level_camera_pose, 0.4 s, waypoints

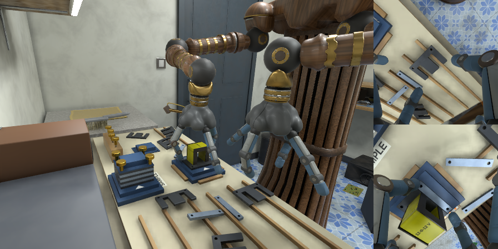R 32 324 688, -6 99 8, 88 1 48, 89, tips 0 -54 179, 142 0 161, 0 54 179, -145 0 158. L 218 276 505, 0 100 0, 87 0 49, 88, tips 0 54 178, 146 0 158, 0 -54 179, -146 0 158. Camera 391, 1 31 95, 100 -2 0
R508581422494599508588501548089t500500500i500500500m500500500r500500500 L554569376500600500587500549088t500500500i500500500m500500500r500500500

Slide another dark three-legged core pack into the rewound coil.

R508575428495600508588500548088t500501500i503500497m500501500r499500499
